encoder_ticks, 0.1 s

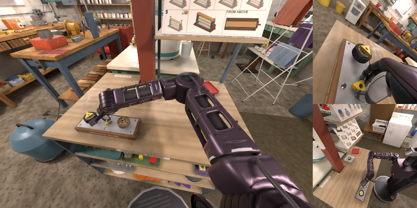R joints 92 12 -97 100 59 -62 62, 490 125 847, 0 0 -100, 81 58 0, 18, tips 13 21 105, 20 55 105, 5 49 106, -8 36 47, -18 35 43. Torso joints 537. Base. Head -15 44. Camera 130 -23 1261, 69 -19 -70, -27 -96 0
3099,2186,941,3184,2716,1341,2755,18,13,21,105,20,55,105,5,49,106,-8,36,47,-18,35,43,537,0,0,2048,1873,2553

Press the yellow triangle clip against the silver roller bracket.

3100,2186,942,3184,2719,1339,2754,20,13,19,105,20,57,105,5,51,106,-8,36,47,-18,35,44,536,0,0,2048,1874,2553
